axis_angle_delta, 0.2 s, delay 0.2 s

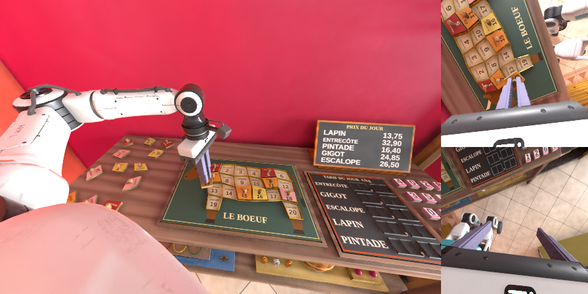R 335 -382 268, 0 0 -100, 0 -100 0, 128. L 377 283 85, 2 -8 -100, -97 -24 -1, 11. Base. Head 36 38. Camera 140 51 467, 64 46 -62, 59 -81 0

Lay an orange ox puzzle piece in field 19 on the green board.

right position: 0.0 0.0 0.1; rotation: 0.51 -0.86 0.04 0.1
left position: -2.4 -4.8 -1.8; rotation: -0.03 -0.01 -1.00 17.6; gripper: 0.1
base: 0.0 0.0 0.0
head: -0.1 0.0
